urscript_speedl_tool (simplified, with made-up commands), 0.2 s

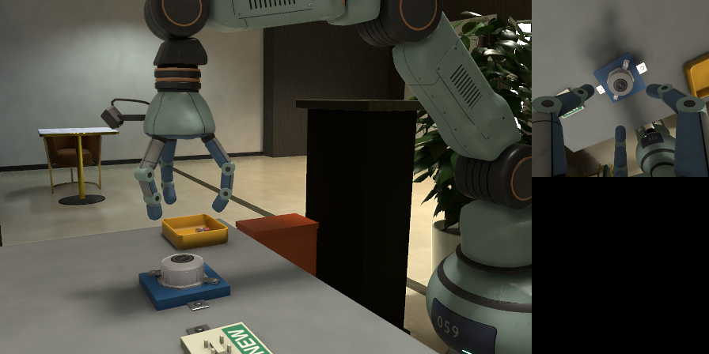R -115 142 607, 0 100 0, 51 0 86, 83, tips 0 -50 146, 43 25 147, -43 25 146. Camera 270, 0 17 98, 100 0 0

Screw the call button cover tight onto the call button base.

halt
